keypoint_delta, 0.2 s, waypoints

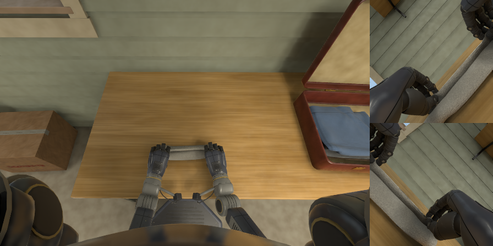R 103 715 274, 0 67 74, -26 -71 65, 0, tips 15 46 121, 19 61 126, 3 57 125, -12 51 122, -28 53 109. L -87 717 272, -1 68 73, -26 70 -66, 0, tips 19 -46 122, 24 -59 127, 4 -53 125, -13 -49 122, -28 -51 109. Base. Head 1 60. Camera 1561, 0 87 50, 100 0 0

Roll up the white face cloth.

R500497500501501501501501501t503517492i501482493m501493496r500500500l500500500 L499496502t499483492i496516494m501505497r500498500l500498500 E500499
